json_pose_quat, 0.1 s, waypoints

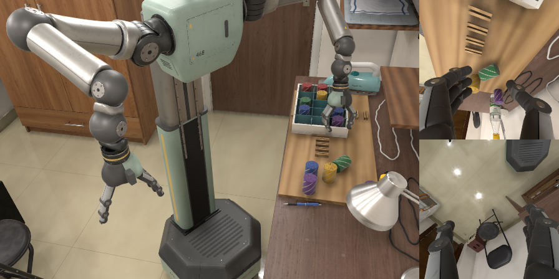R 420 -523 1187, 0 0 -100, 0 100 0, 126, tips 0 -75 145, 23 74 147, 0 74 147, -23 74 147. L 408 401 929, 25 -21 -94, 66 75 1, 63, tips 0 41 145, 23 -39 147, 0 -39 146, -23 -40 147. Base. Camera 1081 -757 1880, -63 47 -61, 64 76 -7
{"right": {"position": [0.420, -0.523, 1.187], "rotation": [0.001, 0.000, -1.000, -0.001], "gripper": 0.126, "thumb": [0.000, -0.075, 0.145], "index": [0.023, 0.074, 0.147], "middle": [0.000, 0.074, 0.147], "ring": [-0.023, 0.074, 0.147]}, "left": {"position": [0.408, 0.401, 0.929], "rotation": [0.156, 0.349, 0.922, -0.056], "gripper": 0.063, "thumb": [0.000, 0.041, 0.145], "index": [0.023, -0.039, 0.147], "middle": [0.000, -0.039, 0.146], "ring": [-0.023, -0.040, 0.147]}, "base": [0.000, 0.000, 0.000]}

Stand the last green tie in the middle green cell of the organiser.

{"right": {"position": [0.420, -0.524, 1.187]}, "left": {"position": [0.414, 0.399, 0.930], "rotation": [0.169, 0.385, 0.904, -0.070], "gripper": 0.064, "thumb": [0.000, 0.042, 0.145], "index": [0.023, -0.040, 0.147], "middle": [0.000, -0.040, 0.146]}}
